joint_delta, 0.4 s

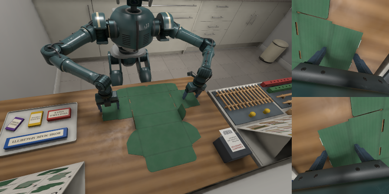R joints 85 51 -93 101 -93 82 -128, 470 -229 15, 2 5 -100, 3 100 5, 87. L joints 74 56 -78 95 82 -89 37, 483 297 14, 1 -3 -100, 2 100 -3, 87. Torso joints 246. Base. Camera 957 -220 712, -59 25 -77, 27 96 10

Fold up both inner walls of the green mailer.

R542500491507534510503499 L533500500507527478507499 T495
